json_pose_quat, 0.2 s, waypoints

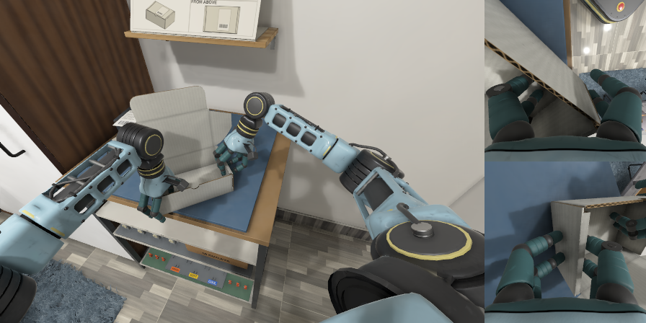R 524 -248 56, 9 46 -88, 15 87 47, 8, tips 18 -11 128, 19 14 128, -19 14 129, -19 -7 125. L 518 -51 27, -1 1 -100, -58 82 1, 70, tips 18 43 129, 19 -43 129, -19 -44 129, -19 43 129. Base. Head -33 43. Camera 118 -46 507, 61 -40 -68, -54 -84 0
{"right": {"position": [0.524, -0.248, 0.056], "rotation": [0.026, 0.087, 0.966, 0.241], "gripper": 0.008, "thumb": [0.018, -0.011, 0.128], "index": [0.019, 0.014, 0.128], "middle": [-0.019, 0.014, 0.129], "ring": [-0.019, -0.007, 0.125]}, "left": {"position": [0.518, -0.051, 0.027], "rotation": [0.001, 0.302, -0.953, -0.007], "gripper": 0.070, "thumb": [0.018, 0.043, 0.129], "index": [0.019, -0.043, 0.129], "middle": [-0.019, -0.044, 0.129], "ring": [-0.019, 0.043, 0.129]}, "base": [0.000, 0.000, 0.000], "head": [-0.575, 0.752]}

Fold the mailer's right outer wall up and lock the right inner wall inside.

{"right": {"position": [0.525, -0.247, 0.048], "rotation": [0.021, 0.085, 0.967, 0.238], "gripper": 0.000, "thumb": [0.018, -0.009, 0.127], "index": [0.019, 0.005, 0.125], "middle": [-0.019, 0.003, 0.125], "ring": [-0.019, -0.004, 0.126]}, "left": {"position": [0.517, -0.050, 0.019], "rotation": [0.004, 0.300, -0.954, -0.023], "gripper": 0.055, "index": [0.019, -0.038, 0.131], "middle": [-0.019, -0.042, 0.130], "ring": [-0.019, 0.042, 0.129]}}
